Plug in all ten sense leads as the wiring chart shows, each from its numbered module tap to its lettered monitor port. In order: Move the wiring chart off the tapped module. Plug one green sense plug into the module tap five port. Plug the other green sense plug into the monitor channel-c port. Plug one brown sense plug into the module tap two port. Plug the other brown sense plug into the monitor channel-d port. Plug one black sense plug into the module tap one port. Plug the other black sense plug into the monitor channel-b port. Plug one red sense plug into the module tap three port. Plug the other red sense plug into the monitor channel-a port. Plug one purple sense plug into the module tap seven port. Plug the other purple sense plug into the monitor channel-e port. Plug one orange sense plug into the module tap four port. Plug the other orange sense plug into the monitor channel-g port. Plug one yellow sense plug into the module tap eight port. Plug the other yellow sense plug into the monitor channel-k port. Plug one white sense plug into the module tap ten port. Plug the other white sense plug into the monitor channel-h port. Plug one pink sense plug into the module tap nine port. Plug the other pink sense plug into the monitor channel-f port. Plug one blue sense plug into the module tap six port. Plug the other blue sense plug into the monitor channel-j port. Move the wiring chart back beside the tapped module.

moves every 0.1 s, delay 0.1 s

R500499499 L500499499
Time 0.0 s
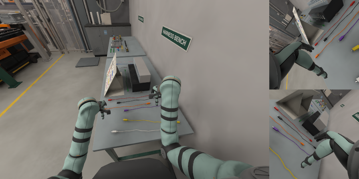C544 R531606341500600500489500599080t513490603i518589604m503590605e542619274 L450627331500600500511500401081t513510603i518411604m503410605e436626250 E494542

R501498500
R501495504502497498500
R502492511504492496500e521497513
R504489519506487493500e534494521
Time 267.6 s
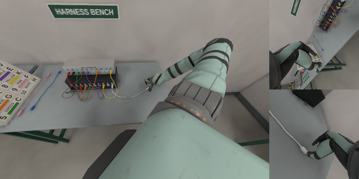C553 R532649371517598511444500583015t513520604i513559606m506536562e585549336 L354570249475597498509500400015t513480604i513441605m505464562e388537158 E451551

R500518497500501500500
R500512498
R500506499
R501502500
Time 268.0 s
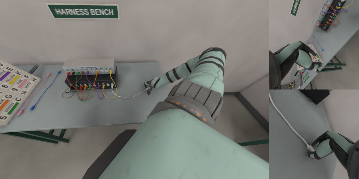C553 R532655370517598511445500583015t513520604i513559606m506536562e585556335 L354570249475597498509500400015t513480604i513441605m505464562e388537158 E451551

hold
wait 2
R500499499t500502500i500496500
Rt500504500i500494500
Rt500504500
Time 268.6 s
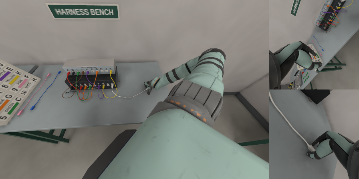C553 R532655370517598511445500583011t513522604i512556606m506536562e586557335 L354570249475597498509500400015t513480604i513441605m505464562e388537158 E451551

Rt500504500i501493500
Rt500504500i501493500
Ri501493499
Rt500504500i501492499
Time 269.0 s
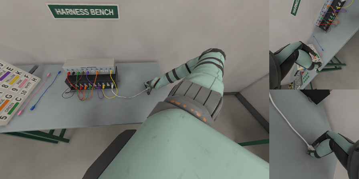C553 R532655370517598511445500583005t513526604i513550606m506537562e586557335 L354570249475597498509500400015t513480604i513441605m505464562e388537158 E451551

R501499499t500504500i501493499
Rt500502499i500497499
Rt500506498i501494497m500500499
Rt501508498i502492497m500500497
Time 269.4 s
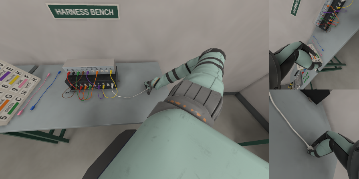C553 R532655370517598511445500583003t513527604i513547605m506537562e586557335 L354570249475597498509500400015t513480604i513441605m505464562e388537158 E451551

Ri501493497
Rt501508498i501492498m500500497
Rm500500497
hold
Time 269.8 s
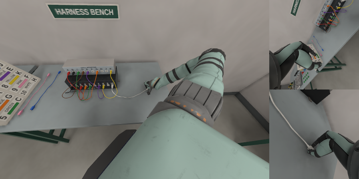C553 R532655370517598511445500583002t513527604i513547606m506537558e586557335 L354570249475597498509500400015t513480604i513441605m505464562e388537158 E451551

hold
R501497499m500500497
R501490499
R500482499t500506498i501493497
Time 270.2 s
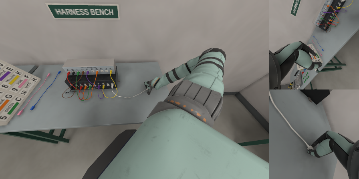C553 R532653370517598511445500583002t513527604i513547606m506537555e585555335 L354570249475597498509500400015t513480604i513441605m505464562e388537158 E451551

R500479500t501504499i501496498m500501499
R501480499t500504499m500500501
R501488499i500497499
Rm500500502
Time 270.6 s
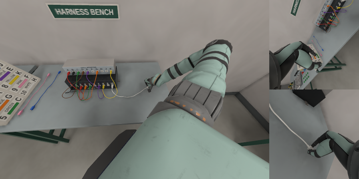C553 R532647370517598511445500583003t513526604i514547605m506537555e585547336 L354570249475597498509500400015t513480604i513441605m505464562e388537158 E451551

hold
hold
R491486499500496500500i501495499
R480471499500491500500t501505498i501494498
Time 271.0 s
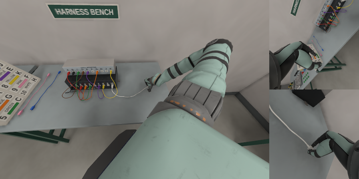C553 R530645370517598511443500582003t513527604i513548606m506537556e584546336 L354570248475597498509500400015t513480604i513441605m505464562e388537158 E451551

R471460500500487500500t501506499i501493498m500500499
R465452500500484500500
R461449500500483500500t501508498i501492498
R458451500500482501500t501510497i501491497m500500498
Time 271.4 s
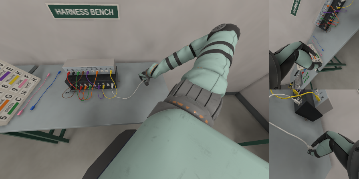C553 R512623371513598516423500564002t513527604i513547606m506537555e580533336 L354570249475597498509500400015t513480604i513441605m505464562e388537158 E451551

R452458501500481501500t501511496i502490496
R446467502499481501500t501512496i502488495m500500498
R442479502499482501500t501510497i502490496e484542520
R438490502500482500500t501508498i501491497e472548525
